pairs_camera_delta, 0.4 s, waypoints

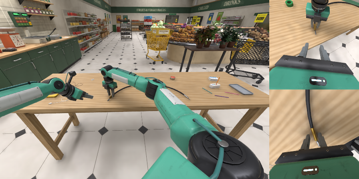R -191 43 856, 0 83 55, 86 28 -42, 30. L -290 39 659, 38 25 89, 84 30 -45, 41. Camera 526, 0 -84 -54

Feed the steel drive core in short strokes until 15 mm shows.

R: position x=+0 y=-54 z=-36 rotation rx=+0.1 ry=+0.1 rz=+0.0 | L: position x=+0 y=+0 z=+0 rotation rx=+0.2 ry=+0.0 rz=-0.3
